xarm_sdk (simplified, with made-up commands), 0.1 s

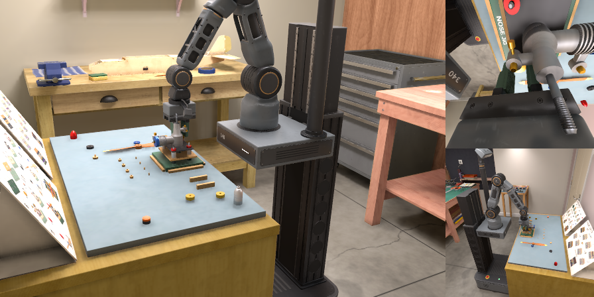R 364 -4 100, 0 0 -100, 100 8 0, 24. Base. Camera 852 1285 550, -42 -84 -34, -90 44 2
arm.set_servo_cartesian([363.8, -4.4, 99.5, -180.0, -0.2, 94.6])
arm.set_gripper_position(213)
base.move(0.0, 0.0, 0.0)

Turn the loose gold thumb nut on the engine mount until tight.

arm.set_servo_cartesian([363.3, -4.5, 99.4, -180.0, -0.2, 91.1])
arm.set_gripper_position(0)
